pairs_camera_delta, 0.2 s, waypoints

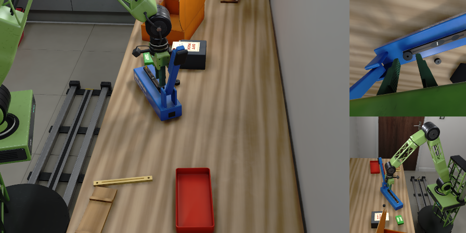R -51 -128 1733, 2 78 63, -29 -59 75, 39. Base. Camera 1088, -2 -78 -62

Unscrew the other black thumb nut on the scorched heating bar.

position x=+0 y=+5 z=+4 rotation rx=-0.1 ry=-0.8 rz=-0.6 grip=-3 | base forward=+0 left=+0 turn_left=+0.0
